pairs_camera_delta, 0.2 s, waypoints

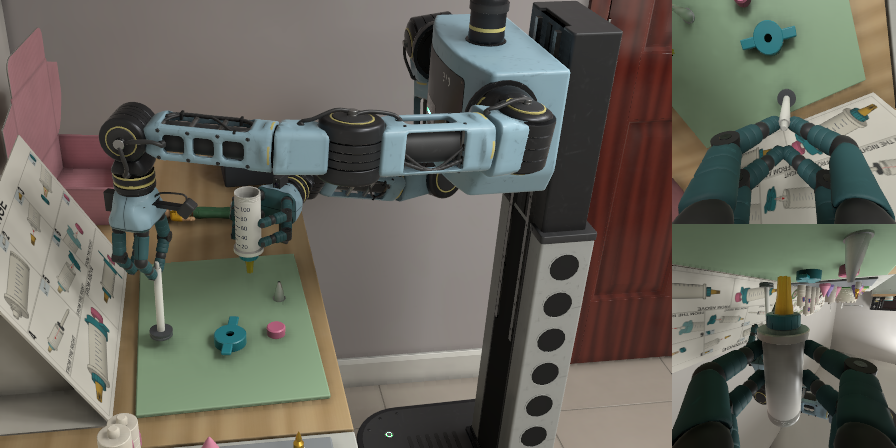R -144 7 1451, -42 44 -79, 91 23 -36, 36, tips 18 -26 131, 19 25 130, -19 25 130, -19 -26 131. L -289 64 1301, -2 87 50, -26 47 -84, 5, tips 18 11 130, 19 -10 130, -19 -5 130, -19 4 131. Base. Camera 851, 2 -87 -50

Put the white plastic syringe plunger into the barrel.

R: position x=+0 y=+0 z=+0 grip=-15 thumb thumb_x=+0 thumb_y=+30 thumb_z=-13 index index_x=-1 index_y=-43 index_z=-25 middle middle_x=-1 middle_y=-42 middle_z=-24 ring ring_x=+0 ring_y=+44 ring_z=-25 | L: position x=+18 y=-56 z=-7 rotation rx=-0.2 ry=-0.4 rz=-0.2 grip=-5 thumb thumb_x=+0 thumb_y=-25 thumb_z=-15 index index_x=+0 index_y=+37 index_z=-27 middle middle_x=+0 middle_y=+34 middle_z=-28 ring ring_x=+0 ring_y=-36 ring_z=-30 | base forward=+0 left=+0 turn_left=+0.0
